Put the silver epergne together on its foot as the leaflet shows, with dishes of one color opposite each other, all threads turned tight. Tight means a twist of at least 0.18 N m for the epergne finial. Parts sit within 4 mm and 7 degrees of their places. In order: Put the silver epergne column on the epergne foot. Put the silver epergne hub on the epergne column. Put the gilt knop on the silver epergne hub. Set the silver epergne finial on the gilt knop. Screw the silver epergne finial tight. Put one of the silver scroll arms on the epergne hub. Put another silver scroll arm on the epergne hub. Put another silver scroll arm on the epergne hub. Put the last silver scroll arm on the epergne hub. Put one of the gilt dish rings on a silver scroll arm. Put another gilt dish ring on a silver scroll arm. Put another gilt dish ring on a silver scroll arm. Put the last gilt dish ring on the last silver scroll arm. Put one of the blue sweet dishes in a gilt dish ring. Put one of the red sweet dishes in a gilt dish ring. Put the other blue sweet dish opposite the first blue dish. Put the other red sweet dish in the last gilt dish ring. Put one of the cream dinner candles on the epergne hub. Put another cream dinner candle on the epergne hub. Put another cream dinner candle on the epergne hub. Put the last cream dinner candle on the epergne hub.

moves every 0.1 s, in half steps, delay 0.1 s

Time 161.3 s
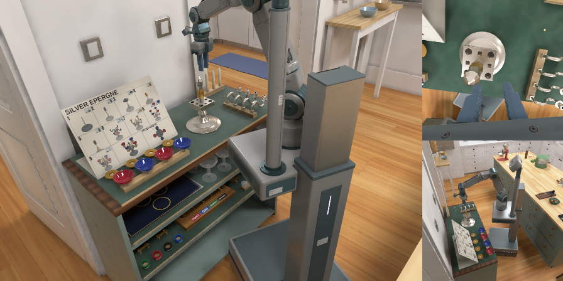C533 R485637604499600500548500588030e535550537

R563516585502444504500
R561530581502444504500
R558548576500442503500
R551562569500442503500
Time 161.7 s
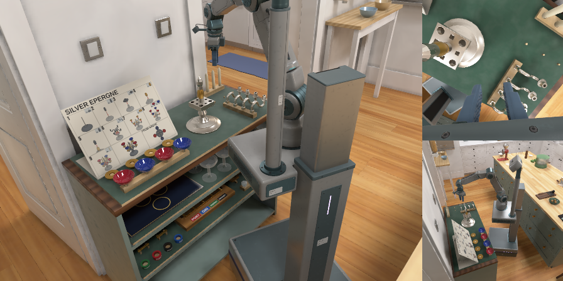C533 R499641623496600500506501600030e535554549

R543576559500444503500
R540586551499446501500
R536590544499446501500
R533592544500448503500
